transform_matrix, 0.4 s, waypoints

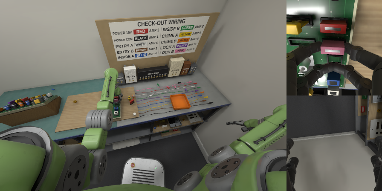R 316 -544 126, 0 0 -100, 98 20 0, 126, tips 18 -74 147, 18 74 147, -18 74 147, -18 -74 147. L 535 266 61, -16 4 -99, 22 -97 -8, 29, tips 18 20 145, 18 -25 146, -18 -6 141, -18 4 141. Base. Camera 101 2 711, 62 6 -78, 9 -100 0
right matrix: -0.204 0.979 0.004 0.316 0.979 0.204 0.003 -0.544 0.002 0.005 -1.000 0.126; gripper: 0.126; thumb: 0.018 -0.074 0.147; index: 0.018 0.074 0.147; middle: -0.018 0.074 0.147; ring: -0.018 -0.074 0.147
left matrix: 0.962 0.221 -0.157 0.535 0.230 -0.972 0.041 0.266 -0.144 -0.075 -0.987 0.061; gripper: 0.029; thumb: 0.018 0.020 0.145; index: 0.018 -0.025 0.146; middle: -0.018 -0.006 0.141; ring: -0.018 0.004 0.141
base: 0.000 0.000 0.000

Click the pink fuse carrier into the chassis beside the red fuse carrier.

right matrix: -0.204 0.979 0.001 0.318 0.979 0.204 0.002 -0.543 0.002 0.001 -1.000 0.126
left matrix: 0.962 0.220 -0.164 0.536 0.229 -0.972 0.041 0.267 -0.151 -0.077 -0.986 0.059; gripper: 0.014; thumb: 0.019 -0.012 0.128; index: 0.018 0.023 0.119; middle: -0.018 0.021 0.122; ring: -0.018 -0.022 0.122
